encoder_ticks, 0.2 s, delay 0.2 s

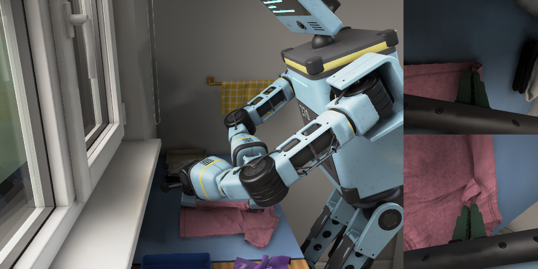R joints 78 -11 -103 82 65 -112 101, 291 29 787, 0 -53 -85, -3 -85 53, 4. L joints 76 20 -84 78 -105 44 -131, 519 -21 785, 14 -58 -80, -10 -82 57, 3. Torso joints 465. Base. Camera 474 1174 1416, -1 -95 -30, -100 2 -3
2930,1925,875,2983,2788,772,3201,4,2914,2281,1089,2937,856,2545,555,3,465,0,0,2048

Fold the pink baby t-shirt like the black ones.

2947,1908,860,2966,2812,788,3203,0,2914,2291,1091,2945,860,2546,552,5,465,0,0,2048
